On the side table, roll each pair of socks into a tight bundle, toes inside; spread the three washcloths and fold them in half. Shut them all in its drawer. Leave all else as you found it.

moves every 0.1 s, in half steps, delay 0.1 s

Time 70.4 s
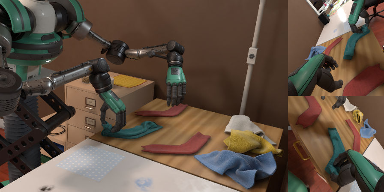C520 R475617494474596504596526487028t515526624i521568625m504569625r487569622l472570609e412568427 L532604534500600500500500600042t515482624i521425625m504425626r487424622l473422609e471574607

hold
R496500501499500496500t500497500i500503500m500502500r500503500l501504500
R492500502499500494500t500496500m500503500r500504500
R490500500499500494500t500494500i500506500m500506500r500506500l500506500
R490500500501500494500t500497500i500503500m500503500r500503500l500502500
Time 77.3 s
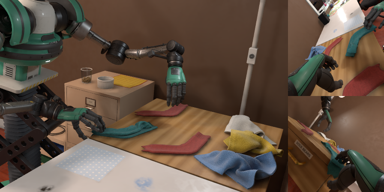C520 R461627495562578491577437490068t515505624i521589625m504589625r488589622l473588610e385577426 L532604534500600500500500600042t515482624i521425625m504425626r487424622l473422609e471574608

R506500499500500488500t500503500m500498500r500498500l499501500
R506500499498500488500t500503500r500495500l499497499
R504502499498500488500t500508500i500495500m500496500r500496500l500497499
R504502499499500486500t500502500i500497500m500496500r500498500l500499499
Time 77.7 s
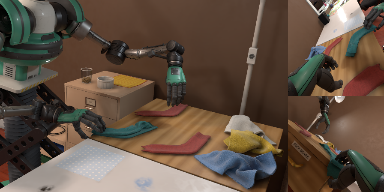C520 R462627495568573490572432490062t515509624i521586625m504587625r488584622l472585610e386577426 L532604534500600500500500600042t515482624i521425625m504425626r487424622l473422609e471574607

R504500501499500486500t500504500i500497500m500498500r500497500l500498500
R504500499498500488500t500499500i500498500m500498500r500499500l500499500
R504500499498500488500t500502500m500499500r500496500l500496500
Rt500509499i500495500m500497500r500496500l500497500
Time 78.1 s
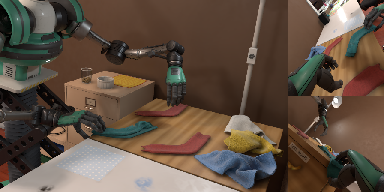C520 R463627495574566490565425491054t515513624i521582625m504583625r488581622l473583609e386579428 L532604534500600500500500600042t515482624i521425625m504425626r487424622l473422609e471574607

Rt500501500i500499500m500499500r500499500l500499500
R500500500t500497500m500498500r500502500l500503500
Rr500503500l500503500
hold
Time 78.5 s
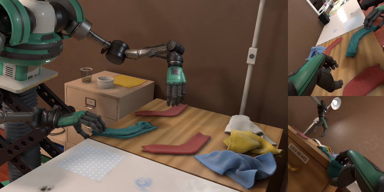C520 R464627495576564489564423492052t515513624i521580625m504581625r488581622l472583609e386580428 L532604534500600500500500600042t515482624i521425625m504425626r487424622l473422609e471574607

Rt500499500
Rt500498500i500502500m500501500r500502500l500502500
R500500500500500502500
R502500500501500506500t500498500i500503500m500502500r500502500l500502500
R504500499502500508500t500498500m500502500r500502500
R504500499501500506500t500498500i500502500m500503500r500502500l500502500
